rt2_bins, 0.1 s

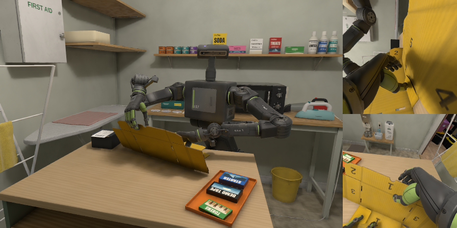R 619 -20 182, -7 39 -92, 100 0 -7, 40, tips 15 21 125, 21 86 126, 4 66 126, -12 64 122, -28 66 109. L 485 51 30, 71 -29 -64, 18 96 -22, 51, tips 15 -14 125, 21 -80 125, 4 -80 125, -12 -81 122, -27 -83 109. Base. Camera 1331 649 445, -79 -57 -21, -59 81 1

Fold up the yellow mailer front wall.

0 121 129 130 129 130 127 159 128 129 128 128 128 128 128 128 128 128 127 128 128 127 128 128 128 128 128 128 128 103 128 128 128 128 128 128 128 128 128 128 128 128 128 128 128 128 128 128
